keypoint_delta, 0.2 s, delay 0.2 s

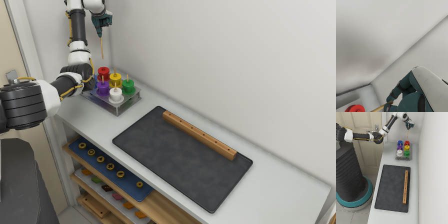R -260 670 1222, 1 100 0, 2 0 100, 0, tips 15 40 124, 16 55 125, 7 45 63, -10 42 56, -22 41 51. Base. Camera 1815, 3 67 74, 100 -5 0

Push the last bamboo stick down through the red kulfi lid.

R504500498498500497499500506t501511497i502490496m500500500r500500500l500500500 B499499499
